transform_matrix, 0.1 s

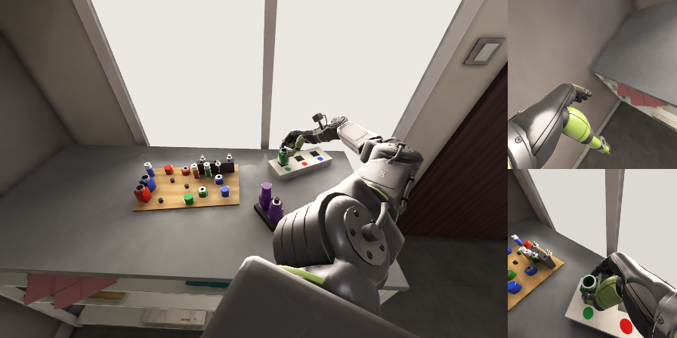R 256 -720 90, 42 54 -73, 78 -62 -1, 18, tips 15 24 125, 16 69 126, 6 44 66, -10 41 59, -22 41 54. L 580 111 232, 0 0 -100, -100 0 0, 96, tips 15 12 123, 21 -106 124, 4 -106 125, -13 -107 122, -28 -104 102. Base. Head -63 41. Camera 60 -78 584, 35 -67 -66, -89 -46 0
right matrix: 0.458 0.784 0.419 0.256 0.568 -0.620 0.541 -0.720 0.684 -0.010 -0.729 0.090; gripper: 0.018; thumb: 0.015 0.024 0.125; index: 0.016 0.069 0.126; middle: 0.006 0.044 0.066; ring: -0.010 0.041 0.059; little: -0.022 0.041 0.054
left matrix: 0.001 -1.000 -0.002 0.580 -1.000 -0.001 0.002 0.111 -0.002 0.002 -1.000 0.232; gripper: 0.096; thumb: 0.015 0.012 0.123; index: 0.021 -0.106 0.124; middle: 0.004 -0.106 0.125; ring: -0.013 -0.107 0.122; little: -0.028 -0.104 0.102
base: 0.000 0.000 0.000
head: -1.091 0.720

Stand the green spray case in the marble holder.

right matrix: 0.453 0.779 0.434 0.255 0.558 -0.627 0.544 -0.722 0.696 -0.004 -0.718 0.087; gripper: 0.003; thumb: 0.016 0.030 0.124; index: 0.016 0.063 0.125; middle: 0.006 0.044 0.067; ring: -0.010 0.041 0.058; little: -0.021 0.041 0.054
left matrix: 0.001 -1.000 -0.001 0.580 -1.000 -0.001 0.001 0.111 -0.001 0.001 -1.000 0.231
head: -1.090 0.719
